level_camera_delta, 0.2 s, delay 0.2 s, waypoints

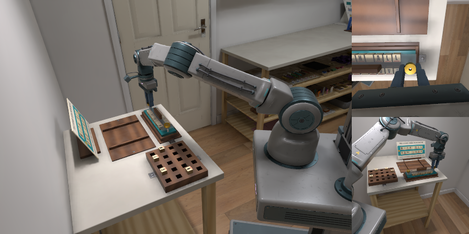R -170 544 1070, -1 100 0, -48 0 88, 24. Base. Camera 615, -4 51 86, 100 8 0

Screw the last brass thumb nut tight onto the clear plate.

R499503500498594500476 B500500500
